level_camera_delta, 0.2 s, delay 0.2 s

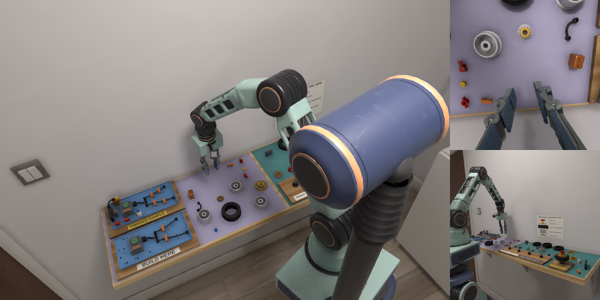R -154 915 847, -5 100 8, -84 0 -54, 33. Base. Camera 1005, -8 70 71, 99 11 0

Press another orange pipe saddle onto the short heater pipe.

R559512573504543501500 B500500500
